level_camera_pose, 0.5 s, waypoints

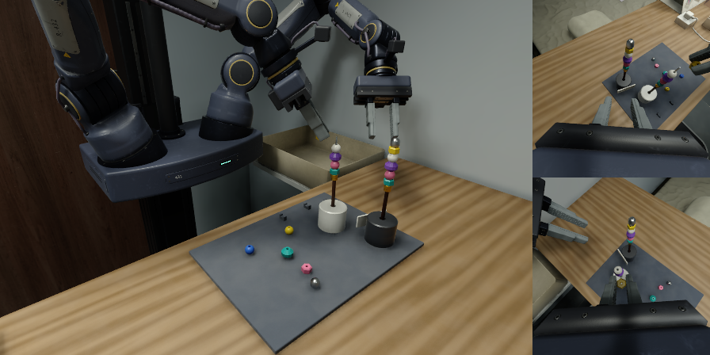R 100 188 578, 55 83 -7, -13 0 -99, 16. L 241 215 647, -6 77 -64, -100 0 9, 34. Base. Camera 1189, -1 44 90, 100 2 0
R525547395555583493487500401016 L560554412494577436400500509034 B500500500

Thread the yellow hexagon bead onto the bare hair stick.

R529544395555584494490500401011
